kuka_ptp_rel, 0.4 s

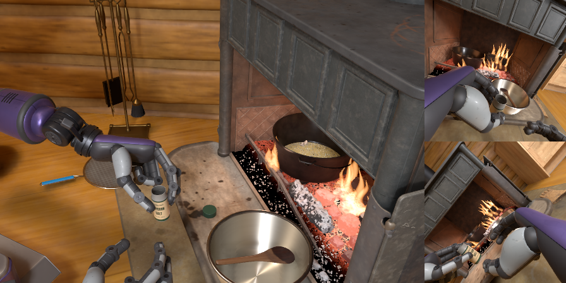R joints 45 6 -77 65 28 19 88, 613 324 303, -20 98 -6, 98 20 0, 65, tips 26 36 218, 41 127 219, 11 127 219, -17 71 116, -37 68 105. L joints -20 8 11 127 -4 -24 83, 582 462 346, 70 -41 -58, -53 -84 -5, 33, tips 27 -54 217, 41 -111 218, 12 -114 219, -17 -75 98, -39 -73 89. Torso joints 118. Camera 1059 -185 1065, -37 75 -56, 90 44 0

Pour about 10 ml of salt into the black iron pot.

R: PTP_REL {A1 0.42, A2 2.17, A3 -0.28, A4 1.61, A5 0.01, A6 0.34, A7 0.89}
L: PTP_REL {A1 0.41, A2 0.85, A3 4.48, A4 -2.16, A5 -3.36, A6 5.19, A7 -2.48}
L: GRIP(18.1)
